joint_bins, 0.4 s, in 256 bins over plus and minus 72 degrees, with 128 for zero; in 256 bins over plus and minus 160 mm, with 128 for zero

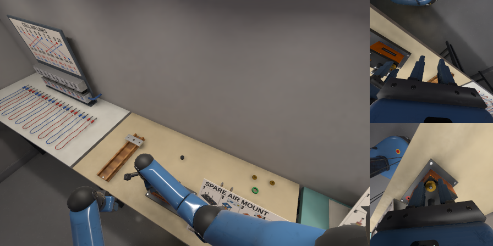R joints -41 25 66 0 -91 116, 460 113 933, 0 0 -100, 97 25 0, 34. L joints 15 -16 126 4 -101 -20, 360 274 1001, 18 -3 -98, 11 99 -1, 34. Torso joints 841. Base. Camera 109 -8 1765, 67 -7 -74, -11 -99 0

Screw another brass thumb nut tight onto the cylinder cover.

128 128 129 128 128 47 91 128 128 128 128 128 128 93 128 128 128 128
